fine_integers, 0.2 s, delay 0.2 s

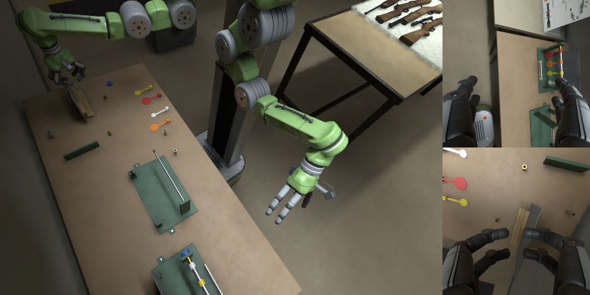R 538 -321 205, -6 -1 -100, 98 20 -6, 20, tips 18 -18 131, 18 18 131, -18 18 131, -18 -18 131. L 220 588 264, 43 27 -86, 90 -14 41, 126, tips 18 74 147, 18 -74 147, -18 -74 147, -18 74 147. Base. Camera 572 560 948, -39 -33 -86, -78 62 12
53834,-32094,20493,-19625,-24043,754,1990,1842,-1791,13091,1842,1799,13051,-1842,1799,13051,-1842,-1798,13051,22024,58750,26412,21580,19926,7964,12610,1842,7400,14657,1842,-7408,14653,-1842,-7408,14653,-1842,7408,14653,0,0,0

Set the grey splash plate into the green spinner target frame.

55159,-34758,19559,-20699,-22368,-645,1957,1842,-1784,13092,1842,1735,13065,-1842,1735,13065,-1842,-1735,13066,21785,58720,26307,21482,20029,7927,12610,1842,7402,14656,1842,-7410,14652,-1842,-7410,14652,-1842,7410,14652,-3,-6,1
